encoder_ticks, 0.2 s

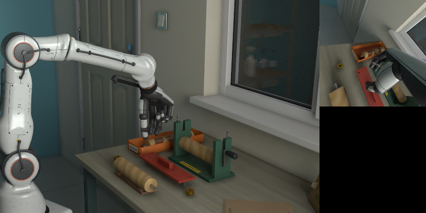R joints 27 -1 109 10 59 -69, 546 -152 899, -10 -2 -100, 97 22 -10, 55, tips 21 28 177, 34 104 178, 9 105 178, -14 57 94, -30 56 85. Torso joints 312. Base. Camera -836 -1188 1485, 78 56 -27, 58 -81 1
2357,2031,3286,2162,2722,1269,55,21,28,177,34,104,178,9,105,178,-14,57,94,-30,56,85,312,0,0,2048

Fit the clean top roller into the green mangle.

2373,1977,3356,2124,2680,1378,55,21,28,177,34,104,178,9,105,178,-14,57,93,-30,56,85,312,0,0,2048
